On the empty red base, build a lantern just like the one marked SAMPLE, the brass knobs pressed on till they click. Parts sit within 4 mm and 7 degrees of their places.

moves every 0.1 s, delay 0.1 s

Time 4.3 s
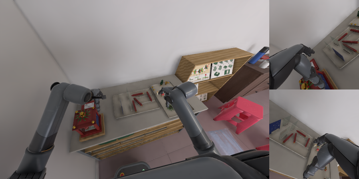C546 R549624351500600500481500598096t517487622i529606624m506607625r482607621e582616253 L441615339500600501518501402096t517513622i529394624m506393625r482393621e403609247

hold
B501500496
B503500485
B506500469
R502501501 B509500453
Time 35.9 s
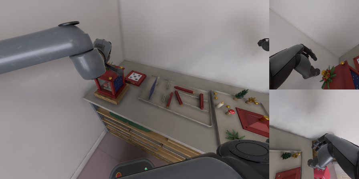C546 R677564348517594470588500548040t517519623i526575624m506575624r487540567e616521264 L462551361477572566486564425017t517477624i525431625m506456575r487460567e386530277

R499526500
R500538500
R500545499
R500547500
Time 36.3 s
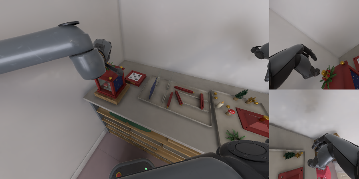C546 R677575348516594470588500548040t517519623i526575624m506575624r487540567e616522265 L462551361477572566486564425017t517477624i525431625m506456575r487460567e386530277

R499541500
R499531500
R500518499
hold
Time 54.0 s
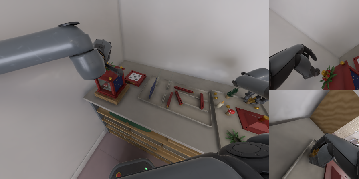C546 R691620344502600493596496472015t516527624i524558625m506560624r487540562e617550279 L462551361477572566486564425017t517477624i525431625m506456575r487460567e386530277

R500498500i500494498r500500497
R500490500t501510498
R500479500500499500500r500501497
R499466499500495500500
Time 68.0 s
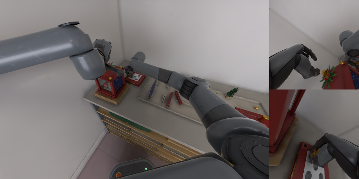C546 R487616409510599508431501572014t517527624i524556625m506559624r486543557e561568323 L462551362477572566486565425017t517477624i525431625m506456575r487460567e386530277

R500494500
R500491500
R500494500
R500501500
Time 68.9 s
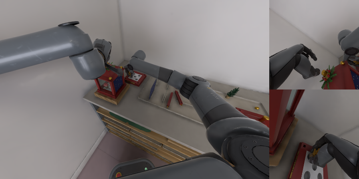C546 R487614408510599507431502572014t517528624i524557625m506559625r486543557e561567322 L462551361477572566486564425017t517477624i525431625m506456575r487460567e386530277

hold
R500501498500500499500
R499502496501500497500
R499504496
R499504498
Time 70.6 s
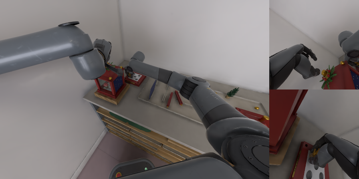C546 R487616407513599508431503572016t516526624i524557625m506560625r486543557e561568322 L462551361477572566486564425017t517477624i525431625m506456575r487460567e386530277

Rt500498500i500503500m500503500
Rt500493500i501515500m500510500r500499504
Rt500489500i502520500m500514500r500499505
Rt500492500i502523499r500499505
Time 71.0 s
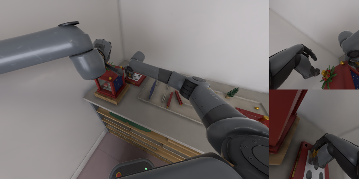C546 R487616407513599508431503572023t516523624i525561624m506565625r486543557e561568322 L462551361477572566486564425017t517477624i525431625m506456575r487460567e386530277

Rt500497500i502518499r500499505
Ri501511499r500499505
Ri500499501r500499504
R500499500i499494501
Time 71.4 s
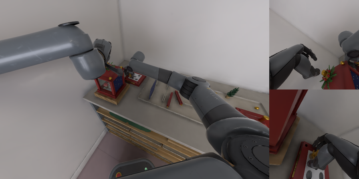C546 R487616407513599508431503572048t516516624i527585624m506576625r487541564e561568322 L462551361477572566486564425017t517477624i525431625m506456575r487460567e386530277

R500491500i499492501
R500482500i499493500e502489503
R500476500i500496500
R500474500
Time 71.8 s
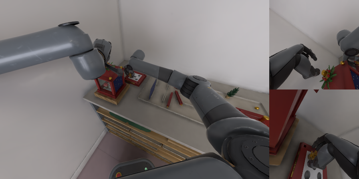C546 R487612407513599508431503572045t516516624i526578625m506577625r487540566e562566322 L462551361477572566486564425017t517477624i525431625m506456575r487460567e386530277

R500475500498500503500
R499478502496501507500
R495482505495502511500
R489484509493502514500
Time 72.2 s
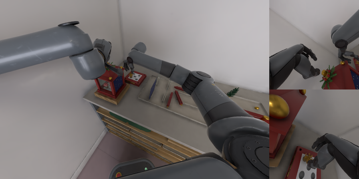C546 R487602407508600505431502572044t516516624i526576625m506577625r487540566e562562323 L462551361477572566486564425017t517477624i525431625m506456575r487460567e386530277

R485487513492502515500
R482490514493503516500
R484497512493503516500
R488501510493502515500
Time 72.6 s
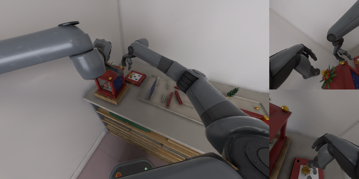C546 R480596412486599494434495575044t516516624i526576625m506577625r487540566e555560324 L462551361477572566486564425017t517477624i525431625m506456575r487460567e386530277

R493506506495502512500
R498508502497502508500
R500506501498501504500
hold
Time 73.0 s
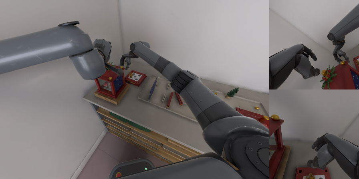C546 R476598414468594487438490578044t516516624i526576625m506577625r487540566e551562324 L462551361477572566486564425017t517477624i525431625m506456575r487460567e386530277

hold
hold
Ri500502501m500499499
Rt500494501i501509502m500490495
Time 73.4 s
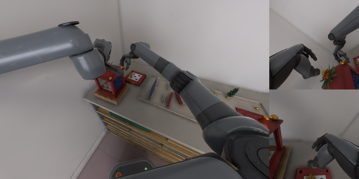C546 R476598414467593486438490578044t516516624i526576625m506577625r487540566e550562324 L462551361477572566486564425017t517477624i525431625m506456575r487460567e386530277

Rt500483500i502519501m500477481
Rt500475499i502522499m500470463
Rt501477497i502520497m500478458
Rt501485497m500490470
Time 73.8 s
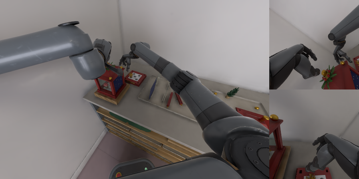C546 R476598414467593486438490578059t516497624i528597626m506549597r487540566e550562324 L462551361477572566486564425017t517477624i525431625m506456575r487460567e386530277

Rm500498489
Rm500500495
hold
hold
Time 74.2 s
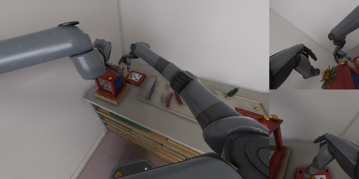C546 R476598414467593486438490578071t517487622i529605624m506544576r487540566e550562324 L462551361477572566486564425017t517477624i525431625m506456575r487460567e386530277

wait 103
B500500499
B500500489
B500500473
R503500500 L502500500 B500500458
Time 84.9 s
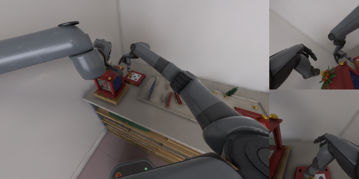C546 R476598414467594486438490578071t517487622i529605624m506544575r487540566e549562325 L462551361477572566487565425017t517477624i525431625m506456575r487460567e386530276

B500500457
B500500470
hold
R495499498 L495500499
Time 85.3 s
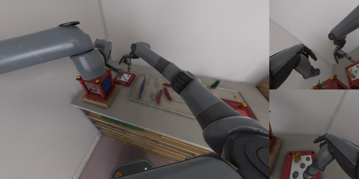C546 R476599414467593486438490578071t517487622i529605624m506544575r487540566e549562324 L462551361477572566486564425017t517477624i525431625m506456575r487460567e385530276

L496500499
R499500500
hold
hold
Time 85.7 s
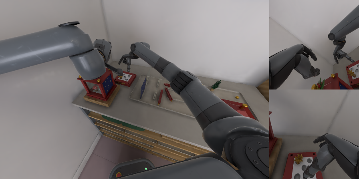C546 R476598414467593486438490578071t517487622i529605624m506544575r487540566e550562324 L462551361477572566486564425017t517477624i525431625m506456575r487460567e386530277

hold
hold
hold
hold
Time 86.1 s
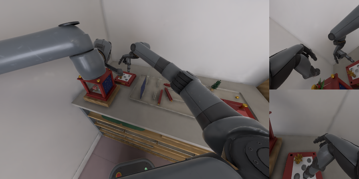C546 R476598414467593486438490578071t517487622i529605624m506544575r487540566e550562324 L462551361477572566486564425017t517477624i525431625m506456575r487460567e386530277

hold
hold
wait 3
R499500500
hold
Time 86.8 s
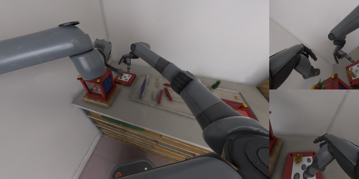C546 R476598414467593486438490578071t517487622i529605624m506544575r487540566e550562324 L462551361477572566486564425017t517477624i525431625m506456575r487460567e386530277

hold
hold
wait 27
R500498499t500503501i500499501 L500501499
R501487499501498500500t500513502i499489501 L502507494498499503500
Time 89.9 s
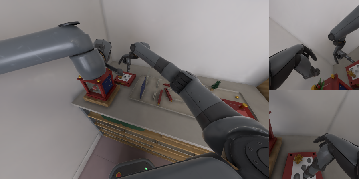C546 R476598414467593486438490578071t517487622i529605624m506544575r487540566e550562324 L462551361477572566486564425017t517477624i525431625m506456575r487460567e386530277

R504474499502496499500t500518502i499484502 L504515488496499507500
R511462495503493498500t500516501i499486501 L507522484495498510500
R520459490504491498500t500511500i499489500 L508527481495498511500
R533466486505490498500t500511500i499490500 L510530480494498511500
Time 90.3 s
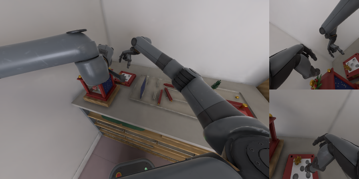C546 R478589413470594487433489574048t517503624i528591625m506544575r487540566e552559325 L464557357470572562482559422017t517477624i525431625m506456575r487460567e388530279

R543477483505491498500i499490500 L510530481494498511500
R548489481504491498500i499489500 L509529481494498511500
R549497479503492498500i500496500e545504486 L508529481494498510500e518499516
R548500478503492498500i500495500 L508531483494498510500e523491517
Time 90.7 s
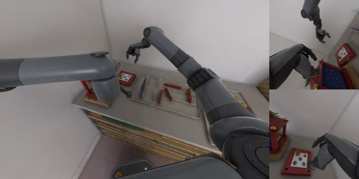C546 R495578407474596490424486563032t517513624i526579625m506544575r487540566e569559322 L467570348456571555475549416017t517477624i525431625m506456575r487460567e394532286

R548500478503492498500t500501500 L506531485494498511500e526486516
R548501479503492498500t500503500 L504527491495498510500e525488514
R549501479503492498500t499504500 L502522496496498507500e522492511
R549500479503492498500t500503499i500497499 L501513499e512495506
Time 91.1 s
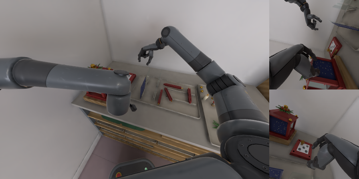C546 R516578398478597493417485553028t517515624i526574625m506544575r487540566e587560314 L469583342444567548471538412017t517477624i525431625m506456575r487460567e404527293

R548501479502492498500t500502500i500500499 L500504499499500501500
R549500479503492498500t500501500i500501500
R549500479503492498500
R549501479503493498500
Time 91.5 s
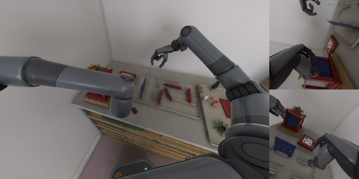C546 R537578389481598496411485542024t517518624i526573625m506544575r487540566e600560304 L469586342441567546471535411017t517477624i525431625m506456575r487460567e407526294

R549501480503493498500
R550501479502492498500 L501500500
R550500479502492498500e517489477
R550500479503493498500e516489476
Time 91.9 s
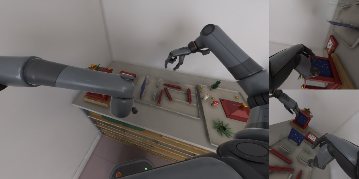C546 R558578380484599499406485531025t517518624i526574625m506544575r487540566e610558293 L469586342441567546471535411017t517477624i525431625m506456575r487460567e407526294

R549500479503493499500e514489476
R548501479503492499500
R549501480503492498500
R549501480503492498500 L499500500
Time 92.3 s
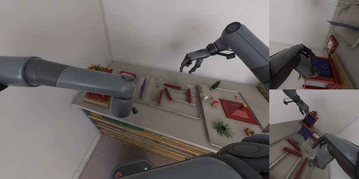C546 R580578371486599503403486520025t517518624i526574625m506544575r487540566e616553282 L469586342441567546471535411017t517477624i525431625m506456575r487460567e407526294

R549503480503492498500
R549507480503492498500
R548514480504492497500e505497488
R543525482504491497500e504501490
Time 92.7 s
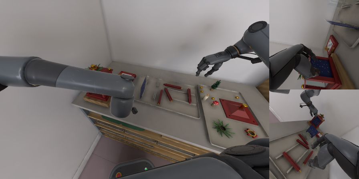C546 R601579363488599507401488507025t517518624i526574625m506544575r487540566e619550276 L469586342441567546471535411017t517477624i525431625m506456575r487460567e407526294

R536534485504490497500e502506494
R526542489504490498500
R516546493504491498500
R508539496503494498500
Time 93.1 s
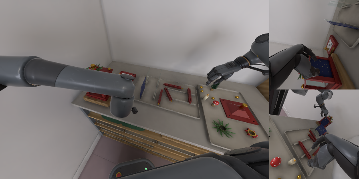C546 R616592356490599513401491492025t517518624i526574625m506544575r487540566e620553273 L469586342441567546471535411017t517477624i525431625m506456575r487460567e407526294

R503528498502496498500
R500514499
hold
hold
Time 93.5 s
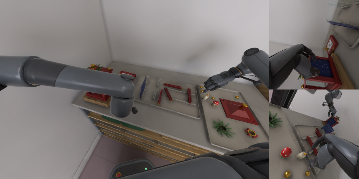C546 R619605355491598516401494485025t517518624i526574625m506544575r487540566e619558272 L469586342441567546471535411017t517477624i525431625m506456575r487460567e407526294

R500500500
hold
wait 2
R501506496
R502513492
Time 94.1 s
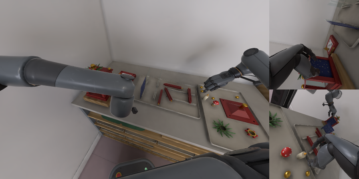C546 R619605355491598516401494485025t517518624i526574625m506544575r487540566e619558272 L469586342441567546471535411017t517477624i525431625m506456575r487460567e407526294

R502517491 L501500500
R502517492t500503500i500496500
R501515495i500496499
R500510499t500507499i499493499m500500497r500500498e500501501 L499500500
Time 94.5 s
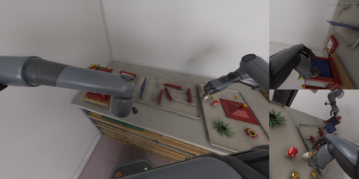C546 R619612352491598515401494485024t517519624i526574625m506544575r487540566e620560269 L469586342441567546471535411017t517477624i525431625m506456575r487460567e407526294

R499505501t500501500i500499500m500499500r500500501
Rt500504499i500496499m500500499r500500499
Rt500499500i500502500m500500502r500500501
Rt500501500i500498500
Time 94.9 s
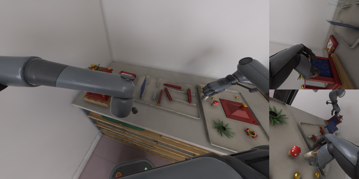C546 R619615352491598516401494485016t517524623i525568624m506544574r487540566e620561269 L469586342441567546471535411017t517477624i525431625m506456575r487460567e407526294

Rt500503501i500498501
hold
Rt500505500i500496500
Rt500505500i500495500
Rt500506500i500495500
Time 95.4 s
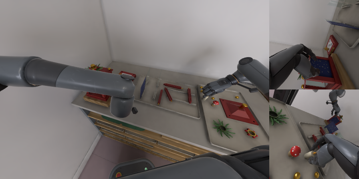C546 R619615352491598516401494485012t517527624i525566625m506544575r487540566e620561269 L469586342441567546471535411017t517477624i525431625m506456575r487460567e407526294

Ri500495500
Rt500503499i500497499m500500499
Rt501506498i500494498m500500497r500500497
hold
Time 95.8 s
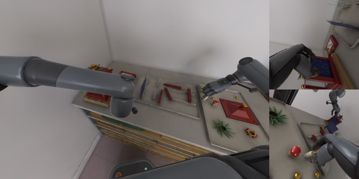C546 R619615352491598516401494485008t517529624i525563625m506544575r487540566e620561269 L469586342441567546471535411017t517477624i525431625m506456575r487460567e407526294

Rt501509498i499492498m500500497r500500497
Rm500500497r500500497
Rm500500497r500500497
Rm500500497
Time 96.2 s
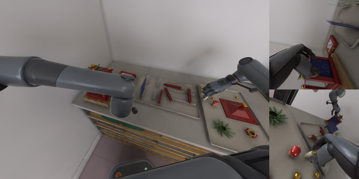C546 R619615352491598515401494485007t516530624i525563625m506544571r487540563e620561269 L469586342441567546471535411017t517477624i525431625m506456575r487460567e407526294

Rt502508498m500500497r500500497
R500499500
R500490500m500500497r500501498
R500479500
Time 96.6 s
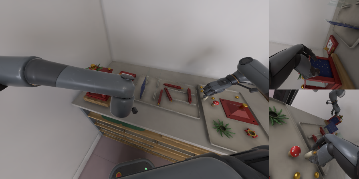C546 R619614351491598515401494485007t516530624i525563625m506544567r487541559e620561269 L469586342441567546471535411017t517477624i525431625m506456575r487460567e407526294

R499467499500502500500
R498458500500505500500
R496452501499507500500e503475494
R491449503499508500500e501474494
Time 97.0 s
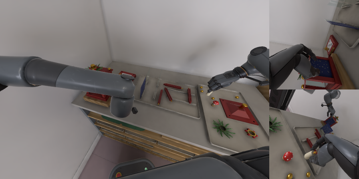C546 R619599352492598516401494490007t516530624i525563625m506544566r487541558e621555267 L469586342441567546471535411017t517477624i525431625m506456575r487460567e407526294

R482451507500509500500e501476496
R473456510500509500500
R464465513500509500500
R457474516500510500500
